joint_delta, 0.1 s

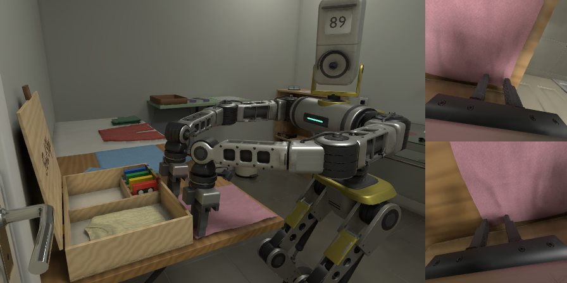R joints 90 4 -96 44 -89 81 -145, 604 -51 17, 11 1 -99, -8 100 0, 33. L joints 89 21 -92 63 -95 83 -133, 584 138 14, 11 1 -99, -9 100 0, 32. Torso joints 268. Base. Camera 785 735 423, -36 -89 -27, -93 37 1

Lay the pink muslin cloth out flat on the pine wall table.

R498499499498500499499500 L497499499498500498499500 B500500500
